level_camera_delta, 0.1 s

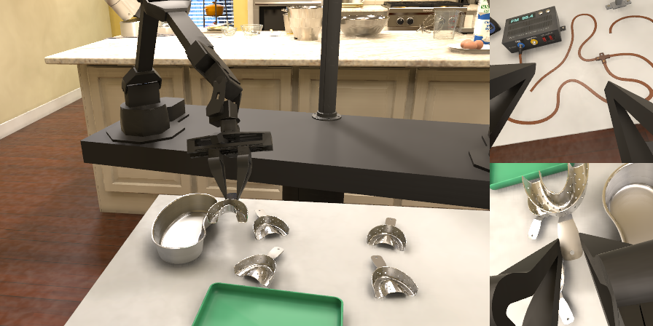R -28 343 701, 4 77 -63, -99 11 7, 17. L 766 214 713, -13 58 -80, -84 37 40, 66. Camera 430, -1 38 93, 100 2 0

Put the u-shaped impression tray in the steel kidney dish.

R464504512500505499490 L500500500500500500500
